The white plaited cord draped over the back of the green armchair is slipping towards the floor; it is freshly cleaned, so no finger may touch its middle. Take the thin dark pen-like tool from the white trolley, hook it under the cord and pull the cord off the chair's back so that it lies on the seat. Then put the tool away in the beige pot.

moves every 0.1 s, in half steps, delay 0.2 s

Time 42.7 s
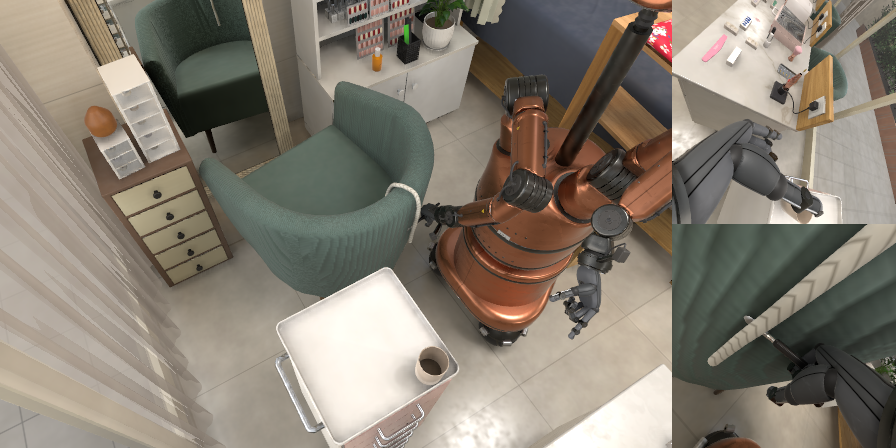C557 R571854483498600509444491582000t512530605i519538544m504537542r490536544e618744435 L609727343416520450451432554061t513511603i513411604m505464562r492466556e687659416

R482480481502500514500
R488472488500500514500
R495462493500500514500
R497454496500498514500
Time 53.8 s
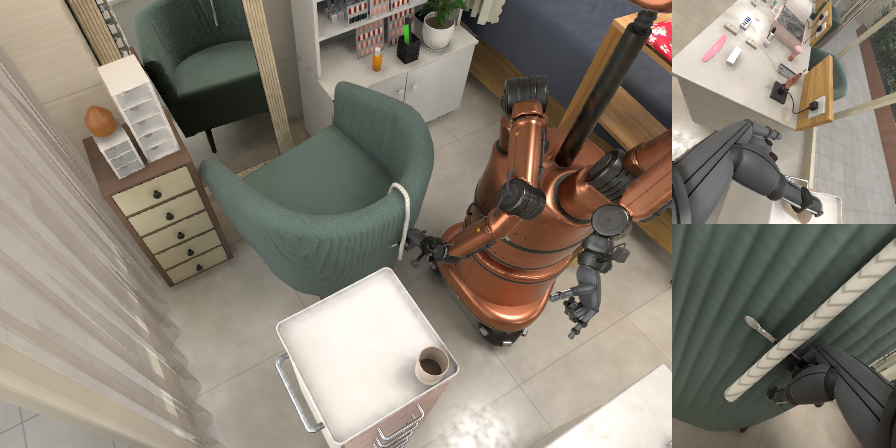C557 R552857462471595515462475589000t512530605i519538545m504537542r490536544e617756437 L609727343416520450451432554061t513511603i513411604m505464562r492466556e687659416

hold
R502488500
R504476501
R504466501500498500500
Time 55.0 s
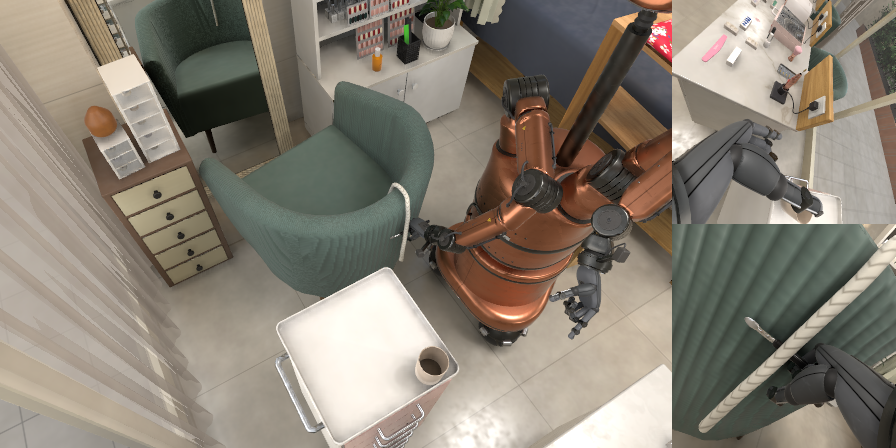C557 R553841463469594513461475588000t512530605i519538545m504537542r490536544e623742434 L609727343416520450451432554061t513511603i513411604m505464562r492466556e687659416

R507458503499496504500
R507458503499496504500
R504460501497496505500
R504466501
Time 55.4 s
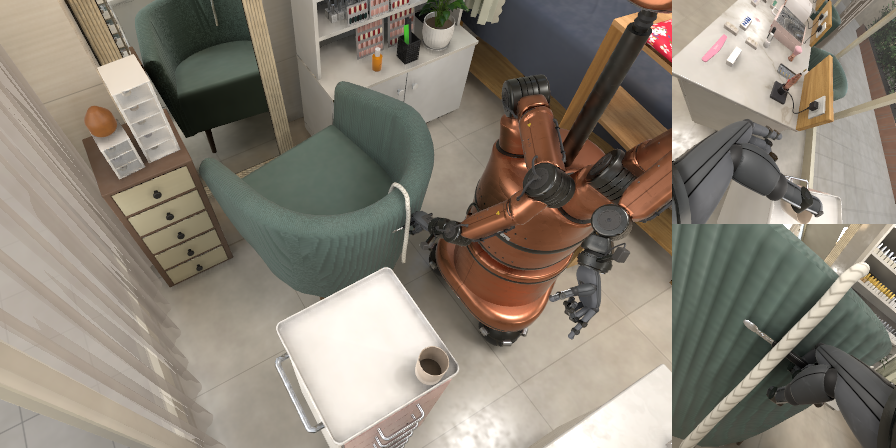C557 R554831464465593511459475588000t512530605i519538545m504537542r490536544e630734433 L609727343416520450451432554061t513511603i513411604m505464562r492466556e687659416

R504474501498498502500
R502486502
hold
hold
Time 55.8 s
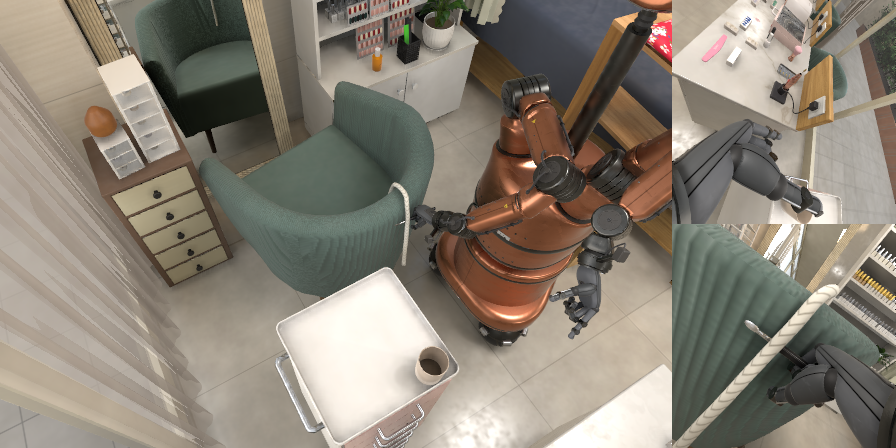C557 R555825464463593508458476588000t512530605i519538545m504537542r490536543e632730434 L609727343416520450451432554061t513511603i513411604m505464562r492466556e687659416

hold
R500492500498502502500e498492500
R500486498497502505500
R500478498497502505500
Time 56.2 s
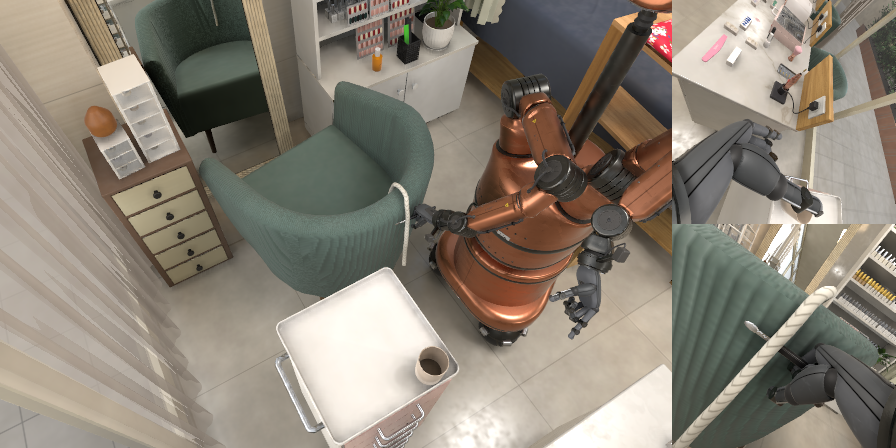C557 R555824464463593508458476588000t512530605i519538545m504537542r490536543e633729434 L609727343416520450451432554061t513511603i513411604m505464562r492466556e687659416

R500472500495504507500e523492502
R500470500495504507500
R502470500495504505500
R502468502495504505500
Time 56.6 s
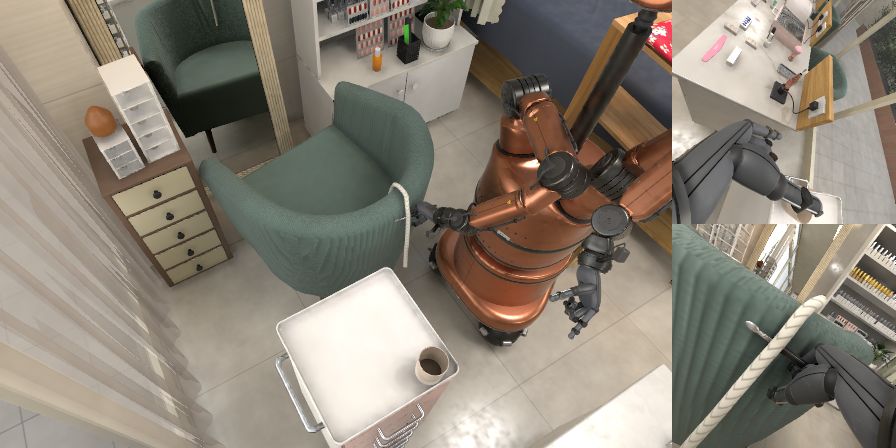C557 R554820464460591506461477589000t512530605i519538545m504537542r490536543e635727434 L608727343416520450451432554061t513511603i513411604m505464562r492466556e687659416

R500470502495504505500
R500474500497504505500
R502482500
R502488500
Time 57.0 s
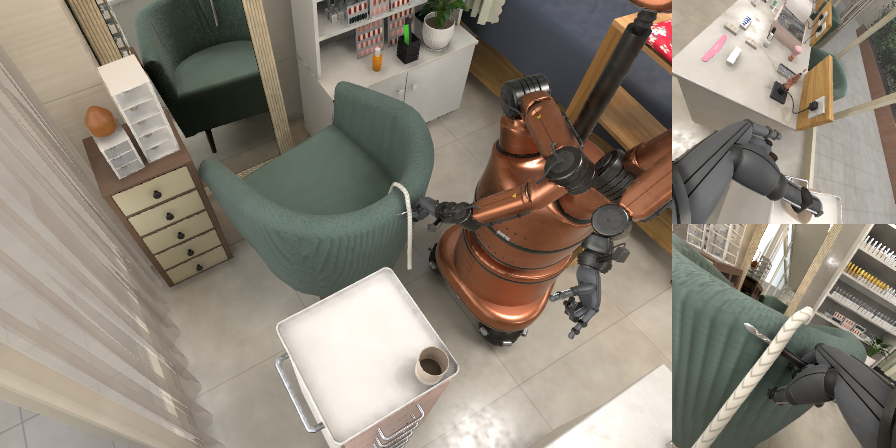C557 R554813464457590504465480592000t512530605i519538545m504537542r490536543e637722435 L609727343416520450451432554061t513511603i513411604m505464562r492466556e687660416

R500494500500500502500
hold
hold
hold
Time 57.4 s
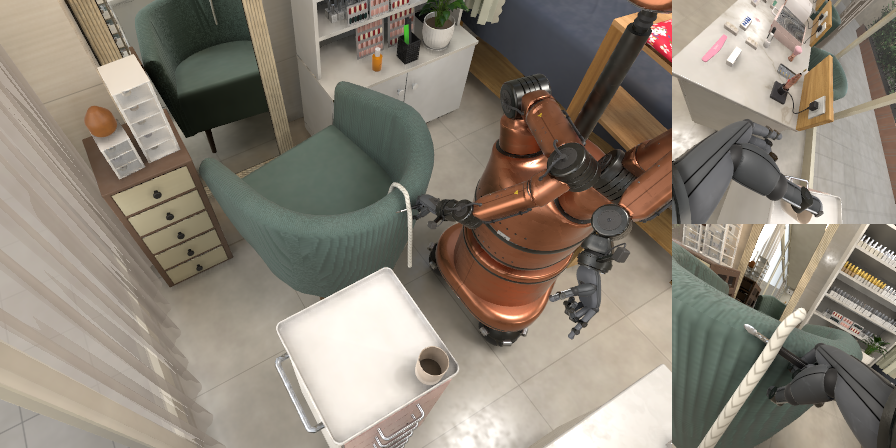C557 R554811464456590504466480592000t512530605i519538545m504537542r490536543e638721435 L609727343416520450451432554061t513511603i513411604m505464562r492466556e687660416

hold
hold
hold
hold
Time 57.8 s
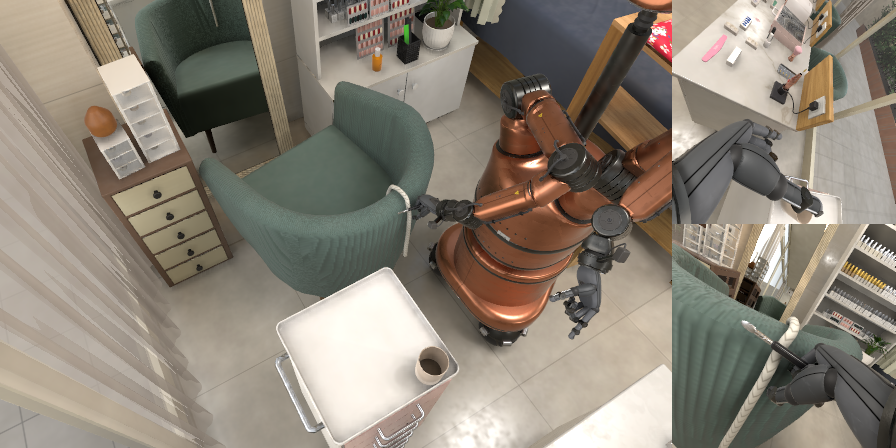C557 R554811464456590504466479592000t512530605i519538545m504537542r490536544e638721435 L609727343416520450451432554061t513511603i513411604m505464562r492466556e687660416

hold
hold
hold
Re490492500
hold
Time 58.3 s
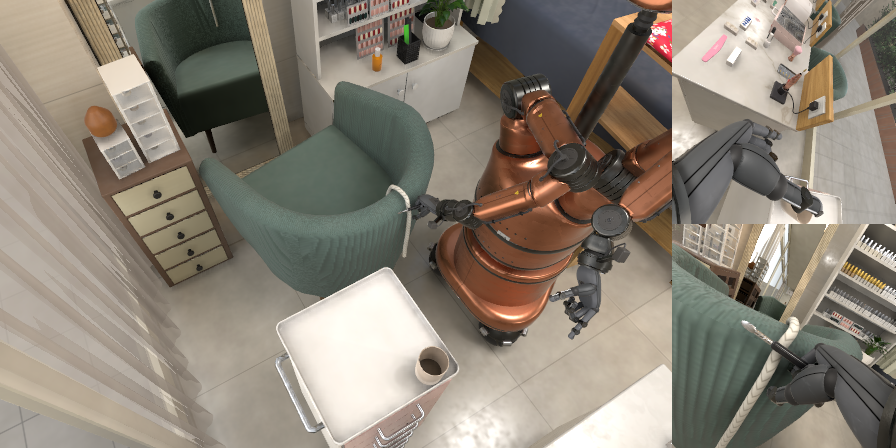C557 R554811464456589504466479592000t512530605i519538545m504537542r490536544e638721435 L609727343416520450451432554061t513511603i513411604m505464562r492466556e687660416

R513502506e500490502
R531508513
R548512518
R559518524
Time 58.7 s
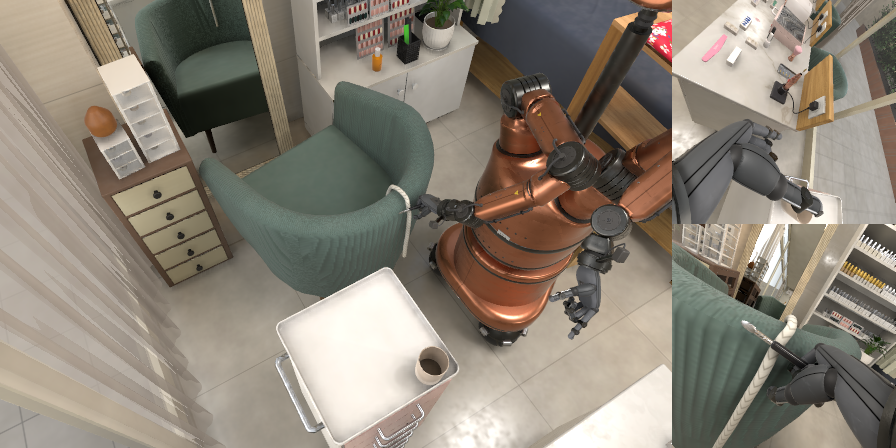C557 R557812465456590504466479592000t512530605i519538545m504537542r490536544e639720435 L609727343416520450451432554061t513511603i513411604m505464562r492466556e687659416

R551532526502500498500e522514500
R534550520505498495500e493524495
R515564514509498494500e474542490
R504574510509498494500e466556490
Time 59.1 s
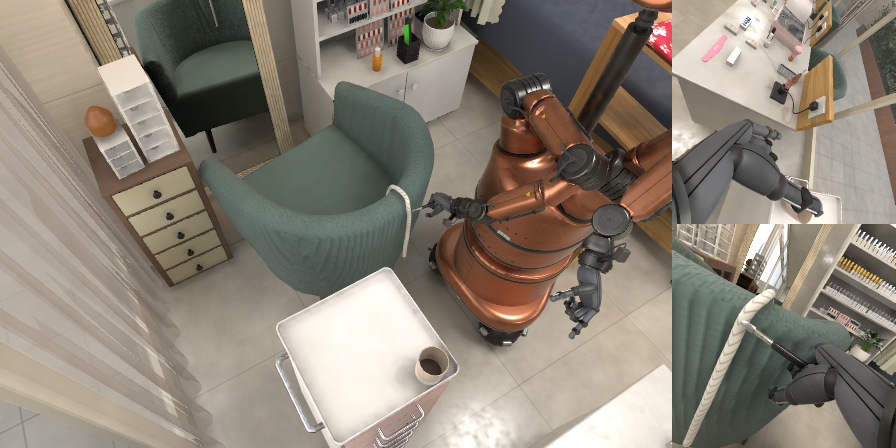C557 R567817470456590504465479591000t512530605i519538545m504537542r490536544e644722436 L609727343416520450451432554061t513511603i513411604m505464562r492466556e687659416

R497578509509498492500e468566491
R497578509511498492500e475570496
R497568509509498492500e486566500
R499554506507498495500e494556503
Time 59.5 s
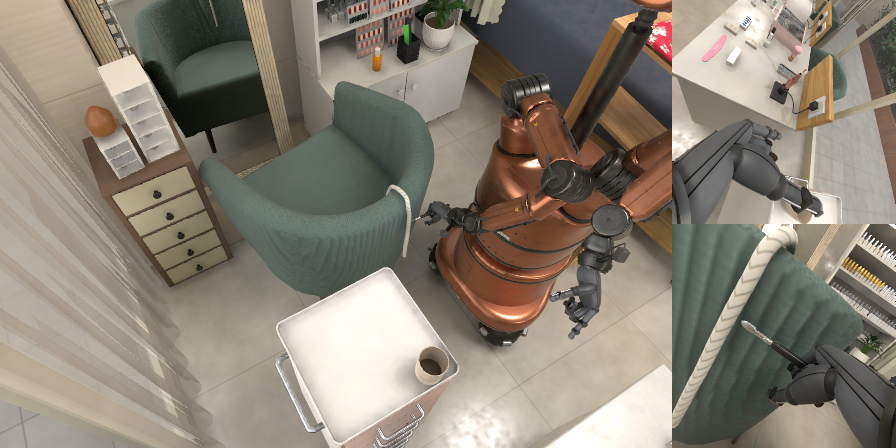C557 R568836472461592511463473589000t512530605i519538545m504537542r490536544e637737434 L609727343416520450451432554061t513511603i513411604m505464562r492466556e687659416

R498532502e503536504
R500512502502500498500
hold
hold
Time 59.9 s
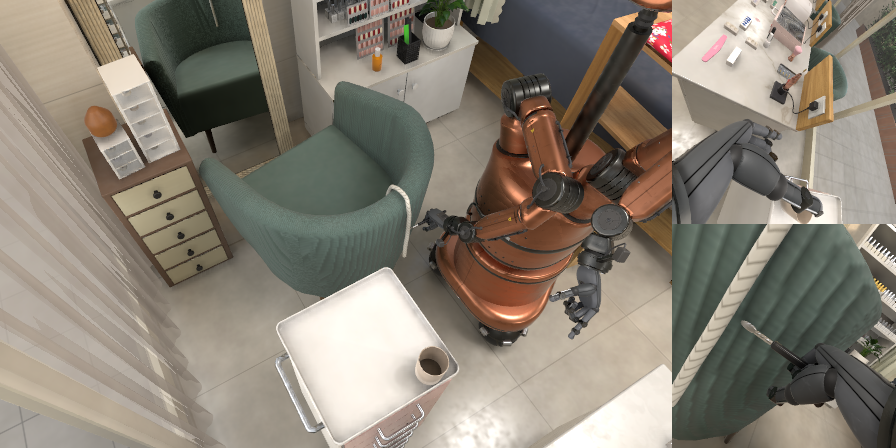C557 R568844473464592514461471587000t512530605i519538545m504537542r490536544e637745434 L609727343416520450451432554061t513511603i513411604m505464562r492466556e686659416

hold
hold
hold
R498498498
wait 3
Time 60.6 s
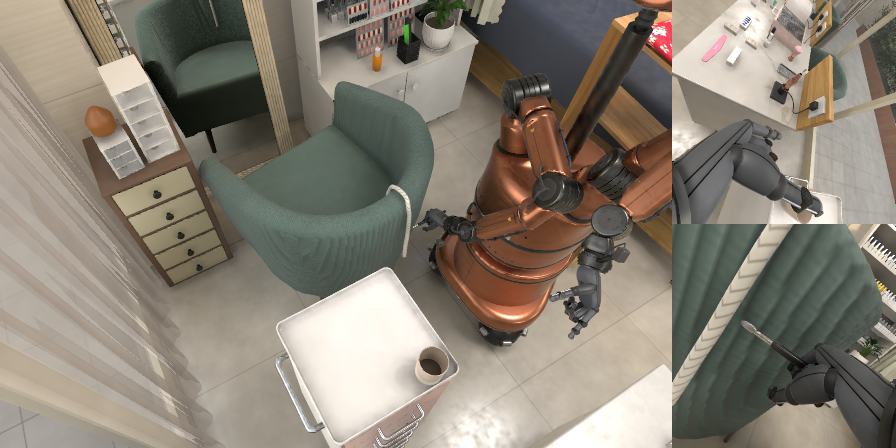C557 R568843473464592514461471588000t512530605i519538545m504537542r490536544e636745434 L609727343416520450451432554061t513511603i513411604m505464562r492466556e686659416

R491500495
R482500491e496506501
R471500487e488508500
R464500482e480506499
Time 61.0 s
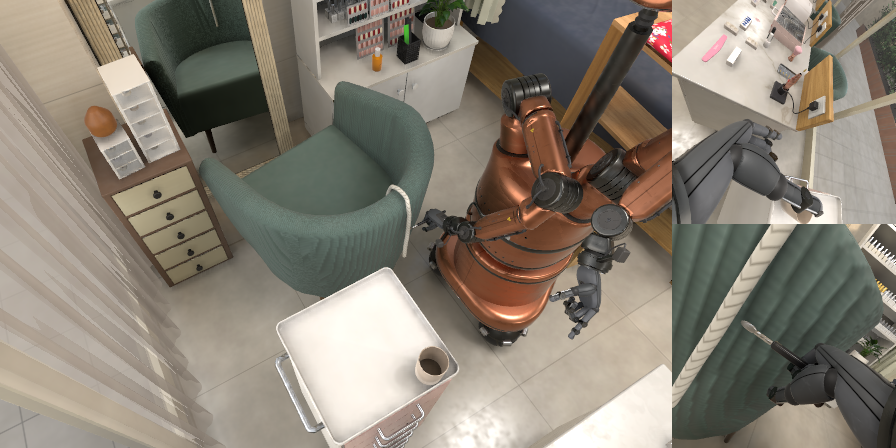C557 R567843473464592514461471588000t512530605i519538545m504537542r490536544e636745434 L609727343416520450451432554061t513511603i513411604m505464562r492466556e686659416

R462500482
R464498482
R469500485
R476498488
